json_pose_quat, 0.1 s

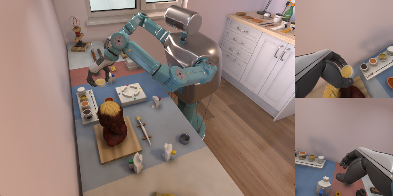R 569 -235 217, 35 38 -86, 93 -28 26, 26, tips 16 26 124, 24 67 125, 6 68 126. L 709 192 287, 1 -10 -99, -99 -12 0, 41, tips 16 -18 124, 24 -73 126, 6 -73 125. Base. Camera 757 868 759, -30 -69 -66, -93 38 2
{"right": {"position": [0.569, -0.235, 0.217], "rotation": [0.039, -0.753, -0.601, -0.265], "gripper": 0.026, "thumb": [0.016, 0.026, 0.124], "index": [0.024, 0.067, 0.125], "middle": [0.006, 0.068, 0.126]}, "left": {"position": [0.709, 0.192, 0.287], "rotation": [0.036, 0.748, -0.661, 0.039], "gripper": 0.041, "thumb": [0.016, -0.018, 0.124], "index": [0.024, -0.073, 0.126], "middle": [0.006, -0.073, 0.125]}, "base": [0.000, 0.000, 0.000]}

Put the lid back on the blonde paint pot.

{"right": {"thumb": [0.015, 0.027, 0.124]}, "left": {"gripper": 0.026, "thumb": [0.017, -0.033, 0.122], "index": [0.023, -0.065, 0.124], "middle": [0.006, -0.067, 0.124]}, "base": [0.003, -0.057, -0.002]}
